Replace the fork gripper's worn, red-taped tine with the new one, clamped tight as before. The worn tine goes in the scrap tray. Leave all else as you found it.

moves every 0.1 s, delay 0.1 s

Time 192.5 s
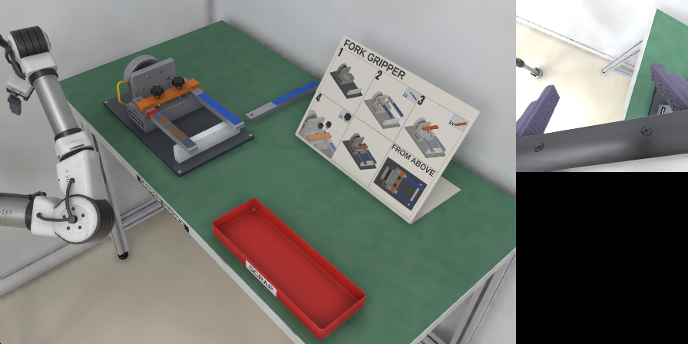C543 R367683515463579548532463587110e419692422

hold
B502502500
B506507500
B512515500
B518523500
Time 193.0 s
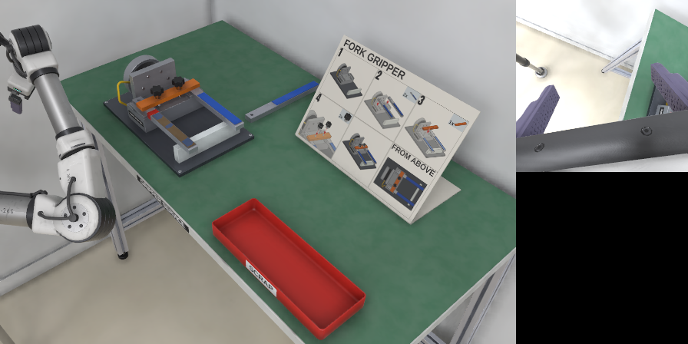C543 R368683518463579548532462587110e420692425

B523530500
B527535500
B530538500
B532541500
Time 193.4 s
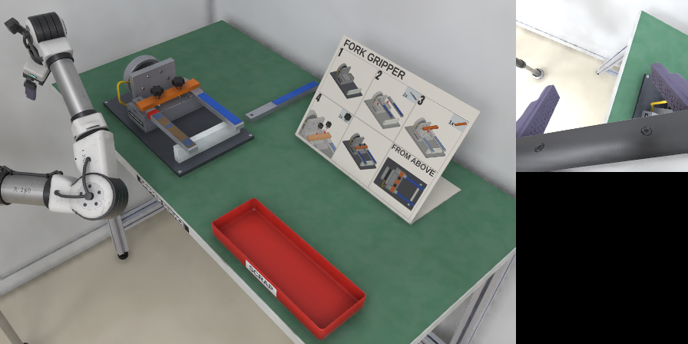C543 R372683532463579548532463587110e423692437

B533542500
B532541500
B531539501
B528535501
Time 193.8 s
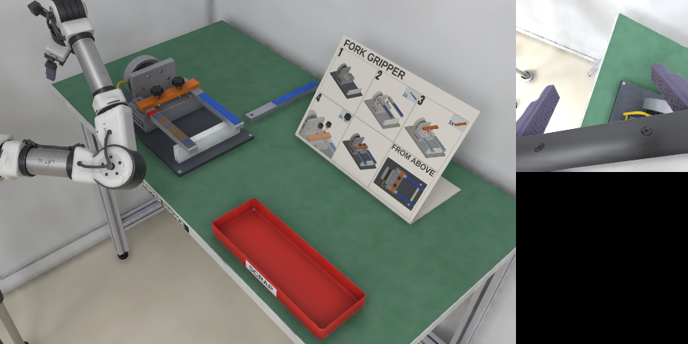C543 R378683553463579548532463587110e429692457

B524530500
B518524500
B513517500
B507510500
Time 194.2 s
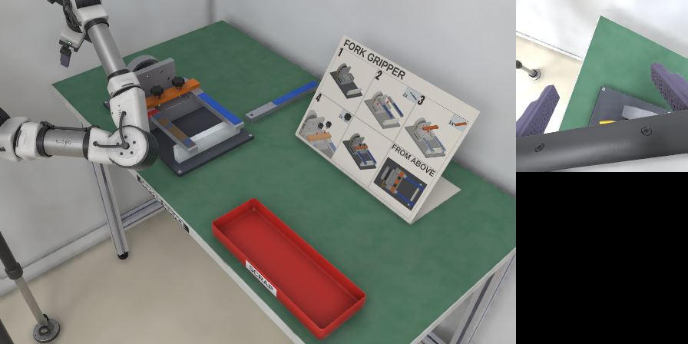C543 R382683568462579548532463587110e434692473

hold
hold
hold
hold
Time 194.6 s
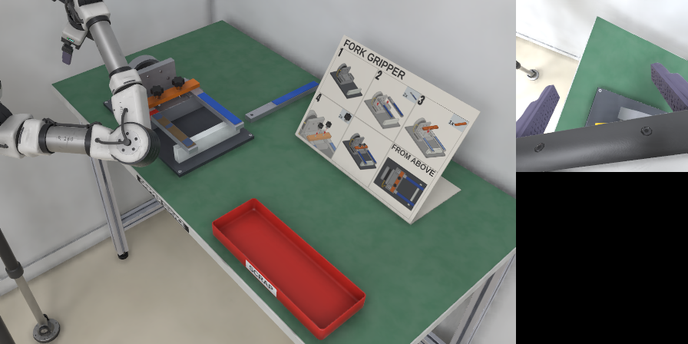C543 R382683569463579548532463587110e434692476

hold
hold
hold
R506503499492512497460
R513506497484524495460
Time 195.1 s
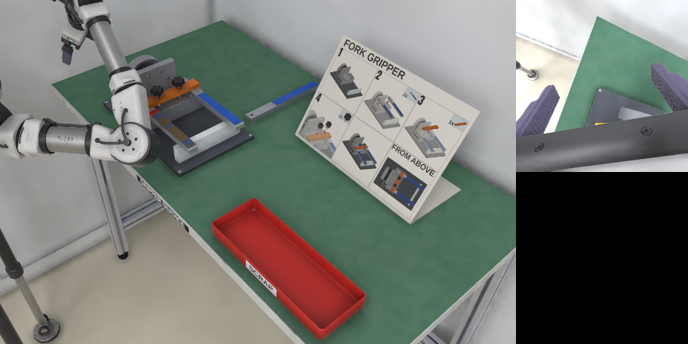C543 R382683570463580548533463587110e434689476

R519507495481533495460
R523508495483535497500
R526509495486537499460
R527509495489538501464
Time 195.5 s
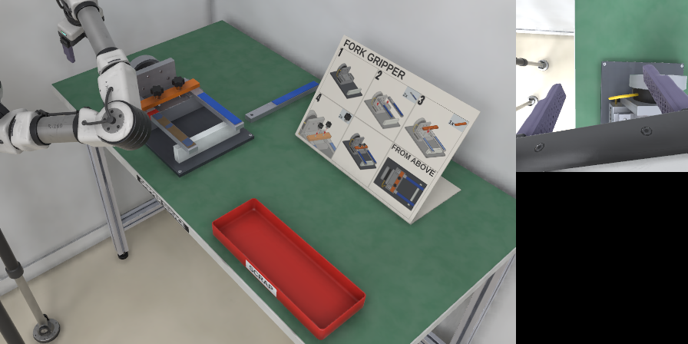C543 R390686568488592537569481570079e430669470

R527509495493539502500
R527509495495539504500
R527509495496539505500
R528509495497539506500e494492493
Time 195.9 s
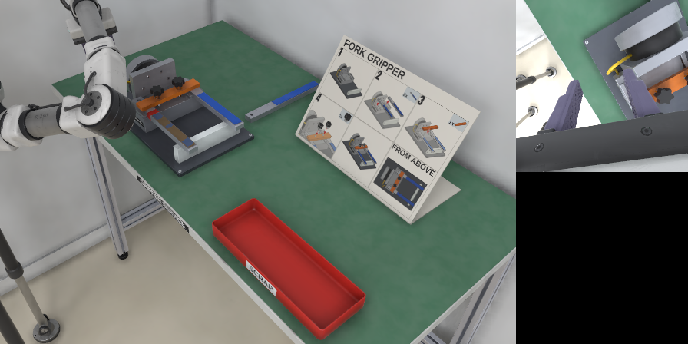C543 R401690566502595530596490525050e424659464

R527509495498539507500e500502496
R527509495499539508500e499501496
R527509494499539507500e501504498
R526509495498539507500e502505500
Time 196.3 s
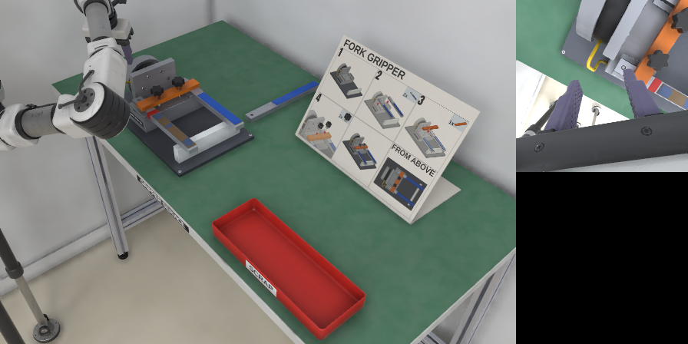C543 R413694563508597524595500470050e424659463

R525509495498539508500
R524509495497538509500
R522507494495538509500e502499506
R520507494493538509500e506503512
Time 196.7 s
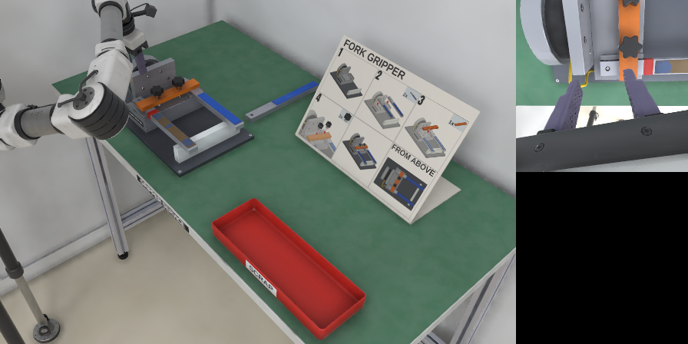C543 R423697561507598516565508425050e424658464

R517508495491537509500
R513506495489534507500
R506502497492522504500
R502500499
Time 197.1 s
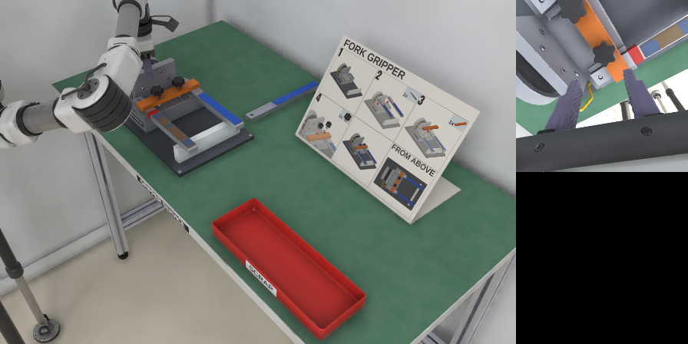C543 R429700559501600501520501402050e424655470

hold
R500500500500500500500
R500500500
R501502500
R505510501500501500500
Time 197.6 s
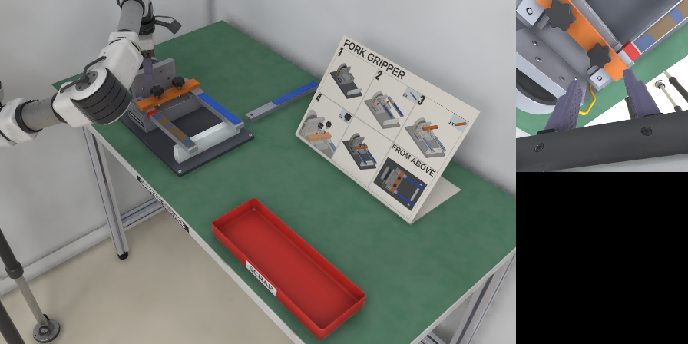C543 R429700559500600500517500401050e424655470

R509519502
R509527502500501500500
R506529502
R502526501
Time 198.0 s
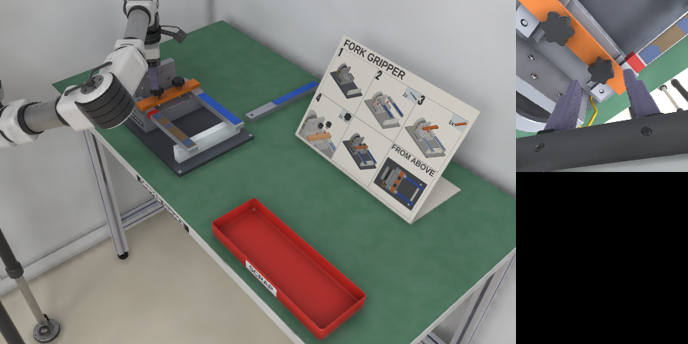C543 R433710560500600500516500401050e426659470

R500521500
R500515500
R500510500
hold
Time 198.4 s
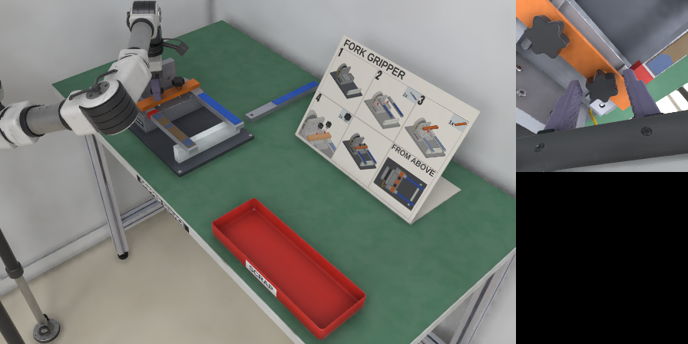C543 R433717560500600500516500401050e427662470

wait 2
R500500500500500500460
R500500500500500500460
R500500500500500500460
hold
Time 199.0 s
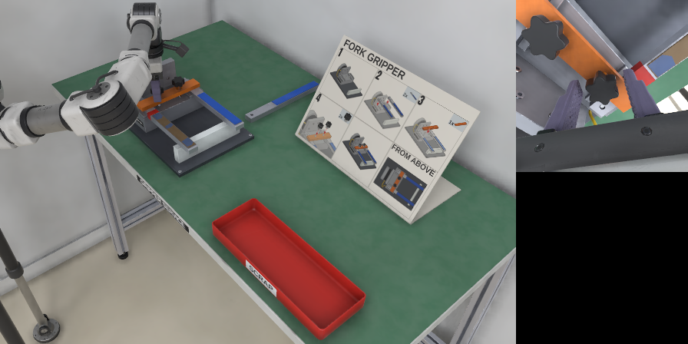C543 R433717560500600500516500401049e427662470

R500500500500500500460
R500500500500500500469
hold
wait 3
R500500500500479500500
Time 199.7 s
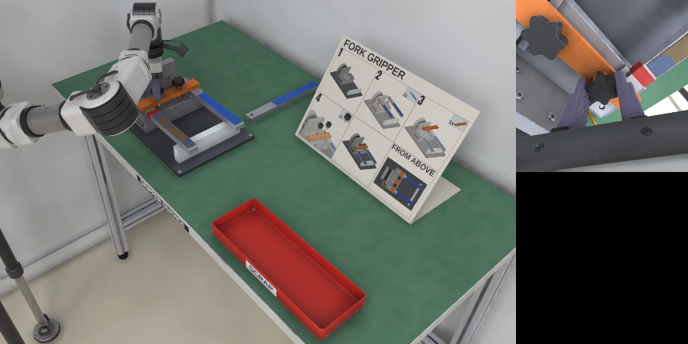C543 R433717560500600500516500401031e427662470

R500500500500458500500
R500500500500447500500
R500500500500446500500
R500500501500445500500e506519501
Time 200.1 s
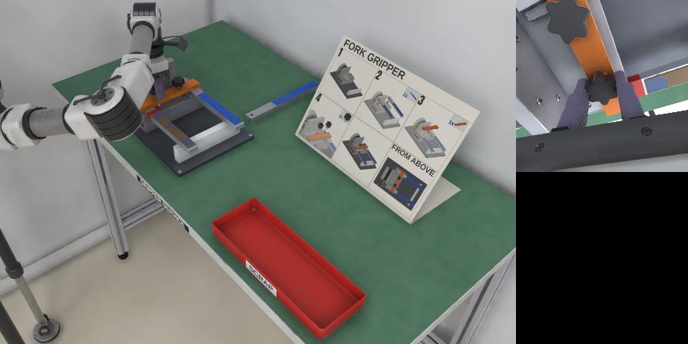C543 R433717560500600499566500425031e429668470

R500500501501445500500
R500500501501446500500
R500500501501446500500e502507501
R500500501501446500500e500500500
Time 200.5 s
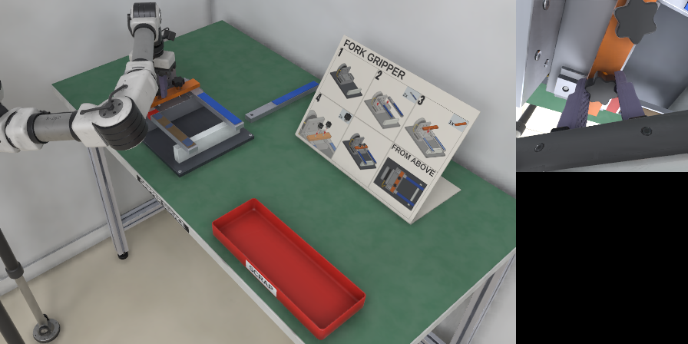C543 R433717559500600499598500482031e431673471

R500500501501445500500
R500500501501445500500e499498498
R500500501501445500500e498494498
R500500501501446500500
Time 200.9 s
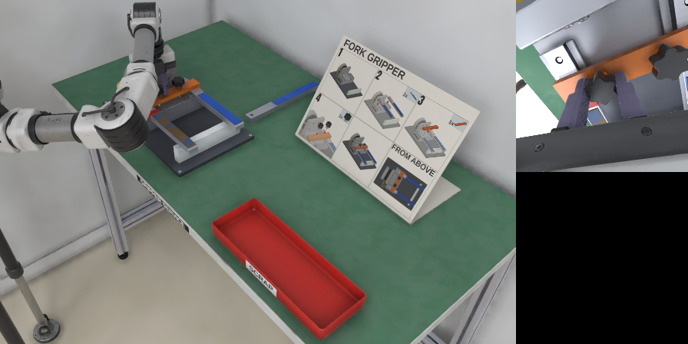C543 R433717560500600499577500564031e431672471

R500500501501446500500e502508501
R499500501501446500500e499498499
R499500500501445500500
R499500500500445500500e501504500
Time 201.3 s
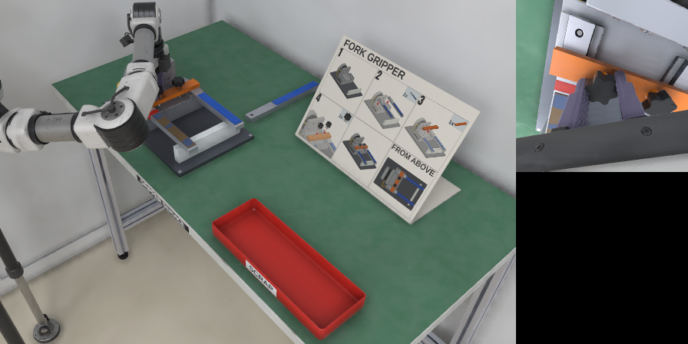C543 R433717560501600499521501598031e431673471

R499500500500446500500e499497498
R499500500500446500500
R499500500500446500500
R500500500500445500500
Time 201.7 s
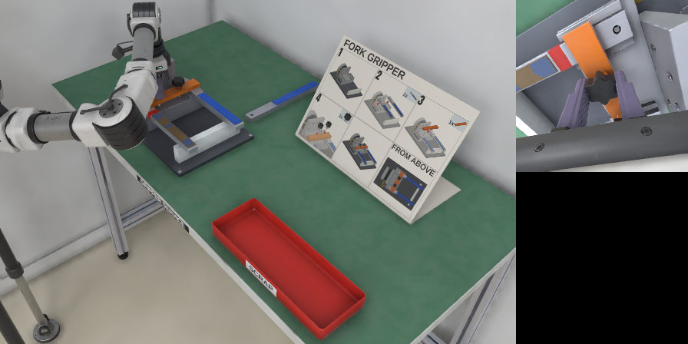C543 R433717560501600499440501580031e431674471

R500500500500449500500
R500500500500467500500
R500500500500486500500
hold
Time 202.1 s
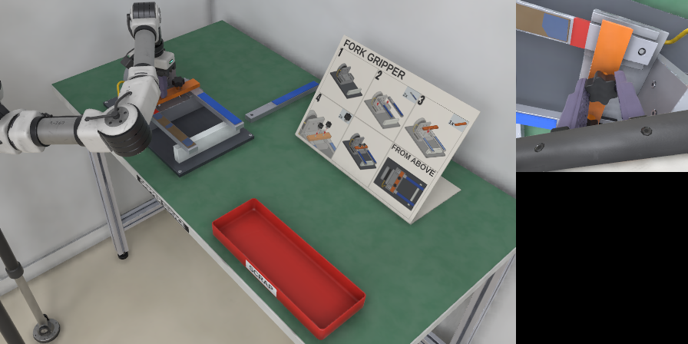C543 R433717560501600500406501534031e432678472

hold
R500500500500501500512
hold
hold
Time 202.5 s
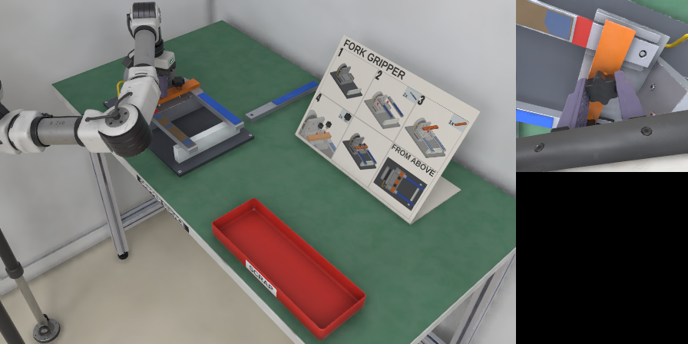C543 R433717560501600500406501533031e432678472

hold
hold
hold
R500500500500503500500
R500500500500523500500
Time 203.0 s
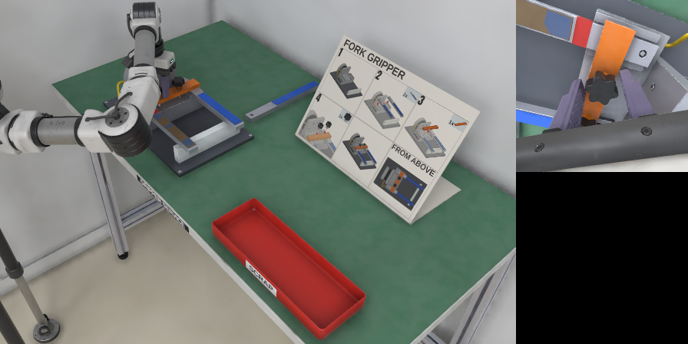C543 R433717560501600500406501533043e432678472

R500500500500544501500
R500500500500557501500
R500500500500559500500
R500500499500559500500e494480496
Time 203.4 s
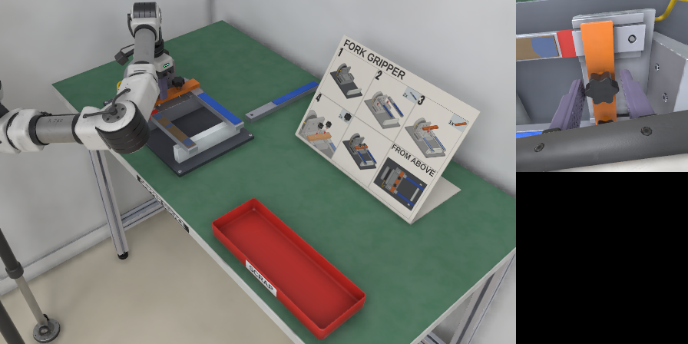C543 R433717560500600500442500582043e431673471

R499500499500559500500
R500499500500559500500
R500500501500559500500
R500500500500559500500
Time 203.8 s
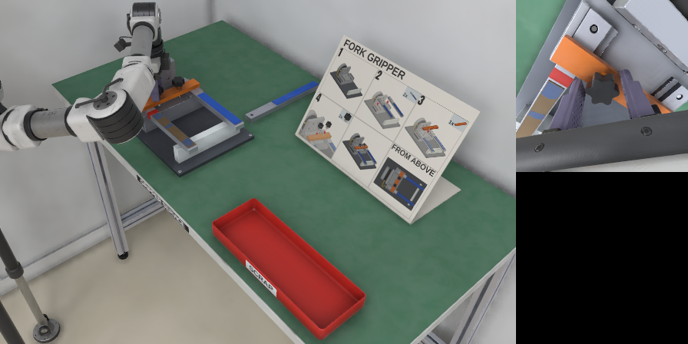C543 R433717560500600499511501599043e429666470

R499500500500559500500e497492498
R500499500501559500500e499498499
R500500500501559500500e499498499
R500500500500560500500e500501499
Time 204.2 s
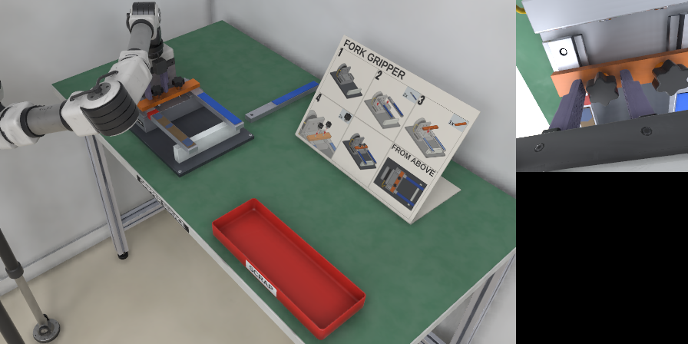C543 R433717560500600500587500550043e427662470

R500500500500560500500
R501500500500559500500e501503500
R500500500500559500500
R499501500500559501500e501503500
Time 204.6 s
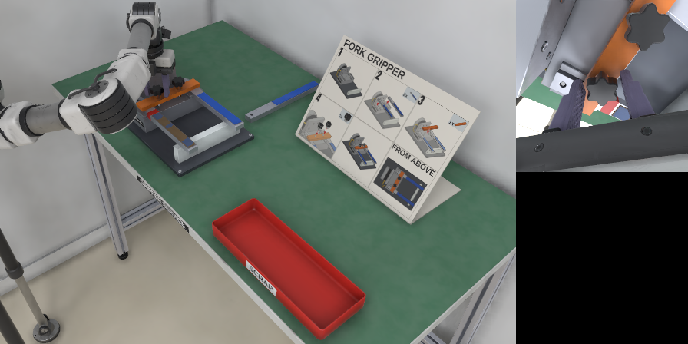C543 R433717560501600500595499469043e427662470

R500500500500559500500e500500499
R500500500500559500500e500500500
R500500500500559500500e501502500
R500500500500559500500
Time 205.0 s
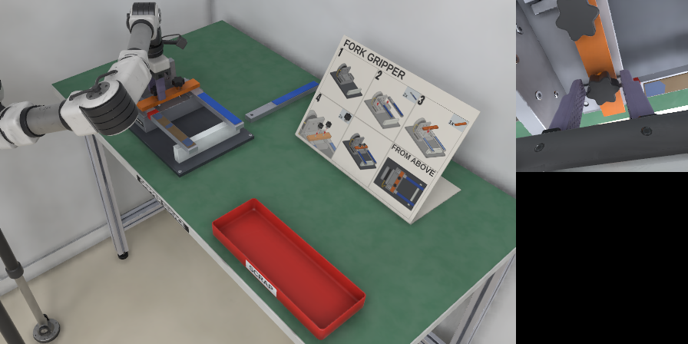C543 R433717560501600500540500409043e427662470

R500500500500559500500e501502500
R500499500500560500500e500500500
R500500500500557501500e503508500
R501500500500545500500e502505501
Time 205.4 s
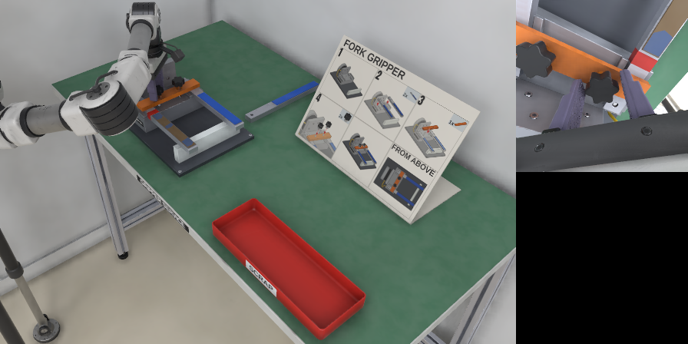C543 R433717560501600500469500405043e427662470

R500500500500531500500
R500500500500519500500
R500500500500511500500
R500500500500505500500
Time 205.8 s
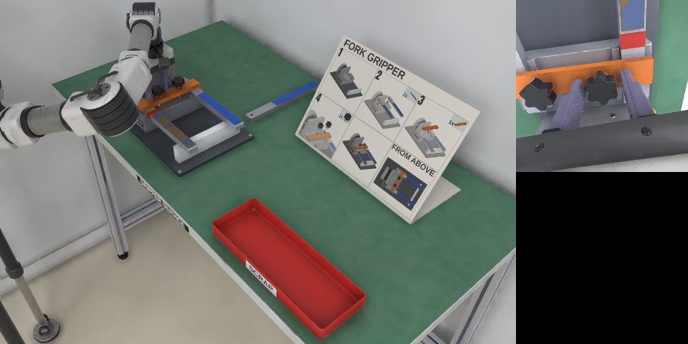C543 R433717560501600500426500433043e427662470

hold
hold
R500500500500500500460
R500500500500500500460
R500500500500500500460
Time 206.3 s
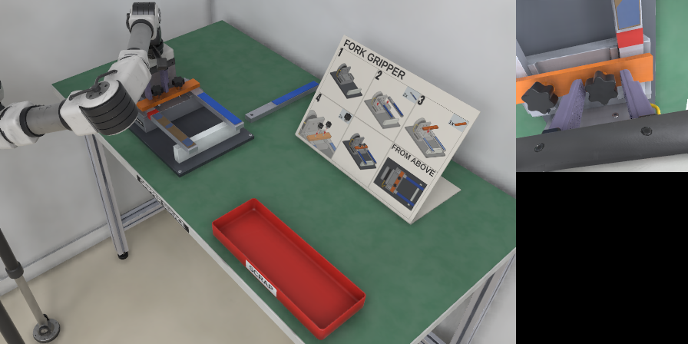C543 R433717560501600500424500435043e427661470

hold
R500500500500500500466
hold
R500500500500496500500
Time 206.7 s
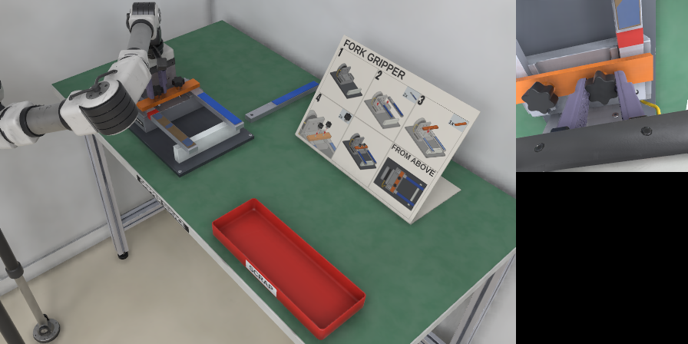C543 R433717560501600500424500435031e427661470

R500500500500477500500
R500500500500457500500
R500500500500445500500
R500500500500443500500
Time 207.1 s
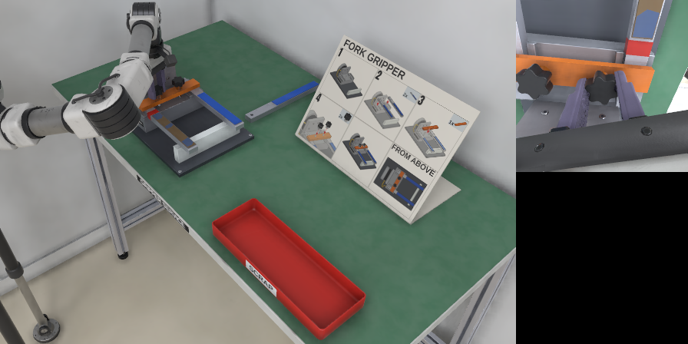C543 R433717560500600500465500406031e429666470

R500500500500442500500e506519501
R501500500500442500500
R501500500500442500500
R501500500500442500500e501503501
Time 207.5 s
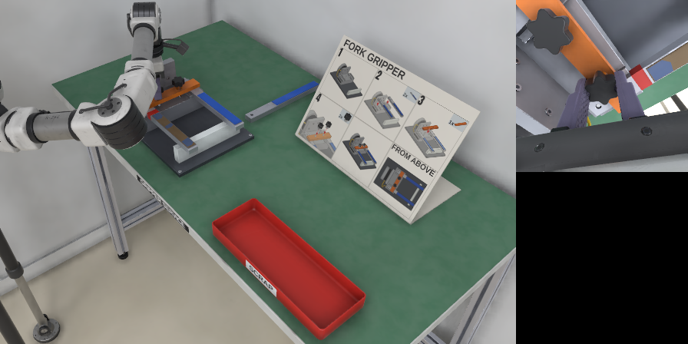C543 R433717560500600500544500410031e431673471

R500500500500442500500
R500500500500443499500e501504501
R500500501500443500500e499496499
R500500501500442500500
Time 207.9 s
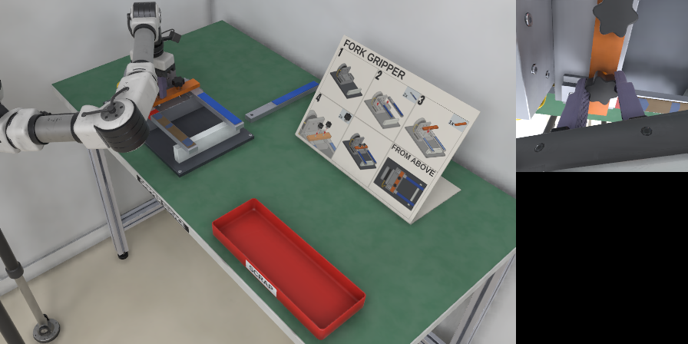C543 R433717559500600499595500470031e431673471

R500500501501442500500e501504500
R500500501501442500500e499497499
R500500501501442500500
R500500501501442500500e501505500
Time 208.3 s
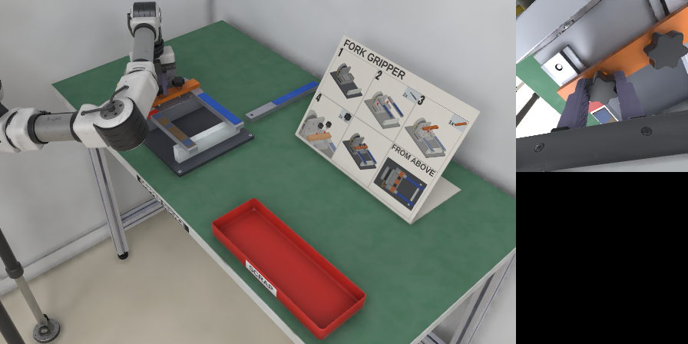C543 R433717559500600499587500549031e431673471

R500500501501442500500e499498499
R500500501501442500500
R499500501501442500500e501504500
R499500501501442500500e499497498
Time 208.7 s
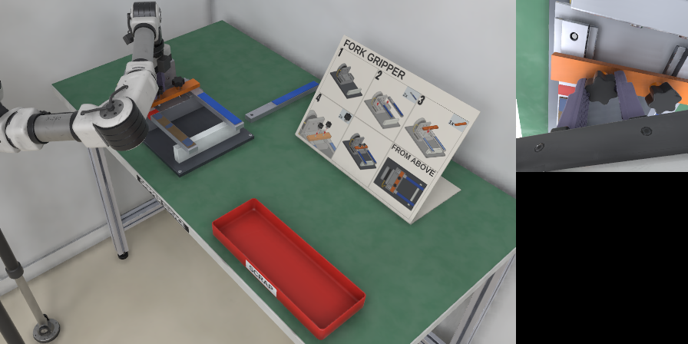C543 R433716560500600499534501594031e431673471

R499500500501442500500
R499500500501442500500e501505500
R499500500501442500500e499498499
R499500500501442500500
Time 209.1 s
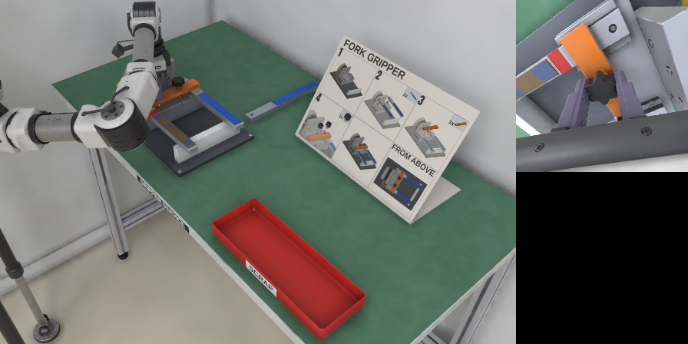C543 R433716560501600499445501584031e431673471

R499500500500443500500e501505500
R499500500500446500500
R500500500500465500500
R500500500500485501500
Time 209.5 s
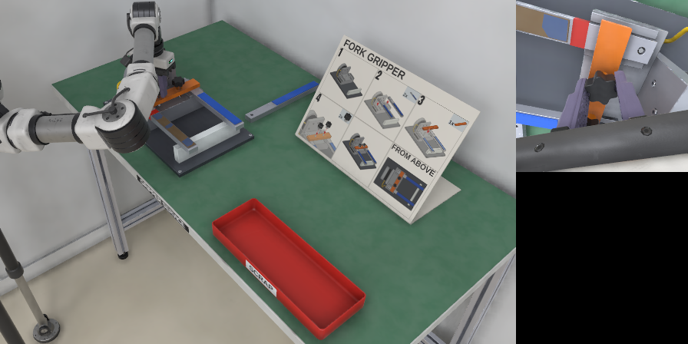C543 R433716560501600500404501529031e432675471

hold
hold
R500500499500500500512
hold
hold
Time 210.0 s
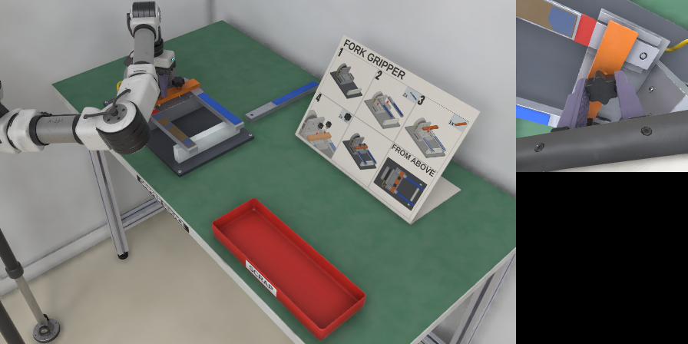C543 R433716560501600500404501527032e432676471

R500500500
R500500500500504500500
R500500501500524501500
R500500500500545501500
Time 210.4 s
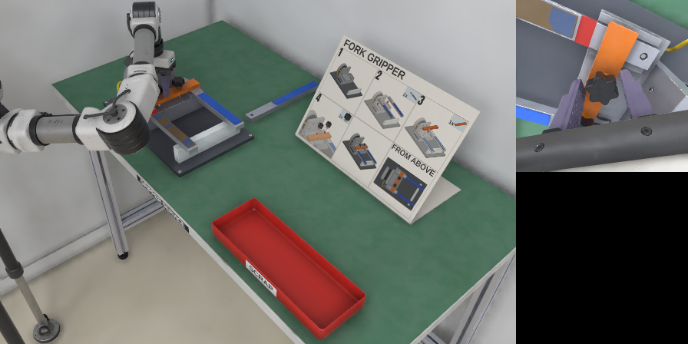C543 R433716560501600499405501531043e431675471

R500500500500557500500
R500500500500559500500
R499500500500559500500
R500500500500559500500
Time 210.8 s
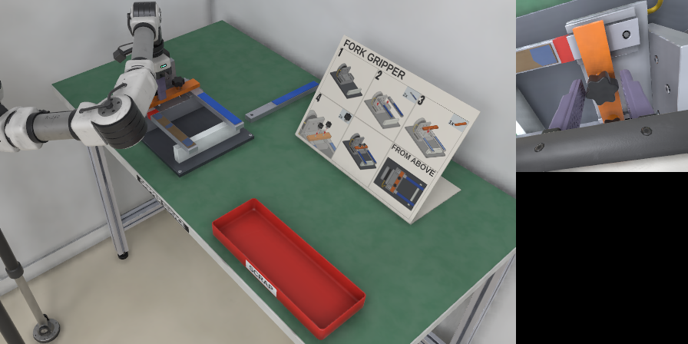C543 R433716560500600500446501584043e430670471

R500500500500559500500
R500500500500559500500
R500500500500559500500e496489499
R500500500500559500500e498496499
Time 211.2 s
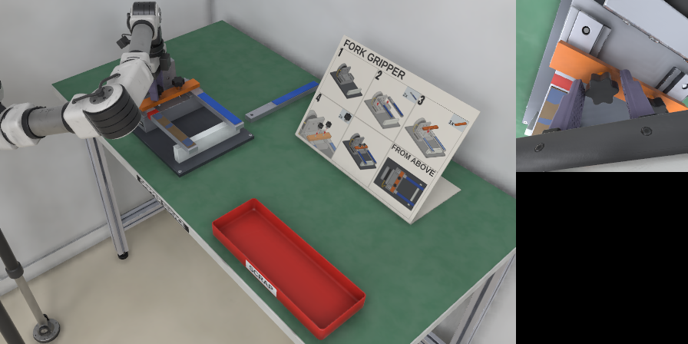C543 R433717560500600499526501597043e428663470

R500500500500559500500e499497499
R500500500500559500500e500501499
R500499500500559500500
R500500500500559500500e501503499
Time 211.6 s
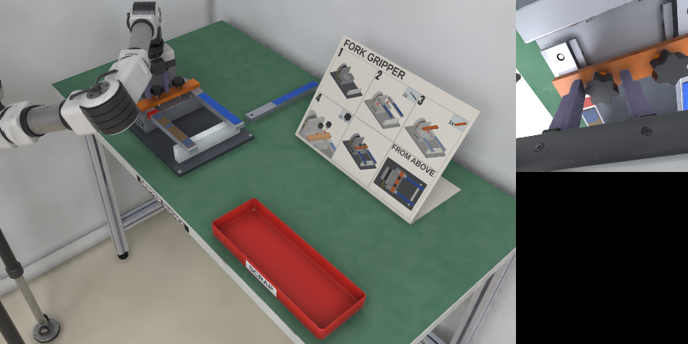C543 R433717560500600499593500536043e427661470

R500500500500560500500e500500499
R499501500500560500500e502505500
R500500500500559500500e500500500
R500500500500559500500e499498500
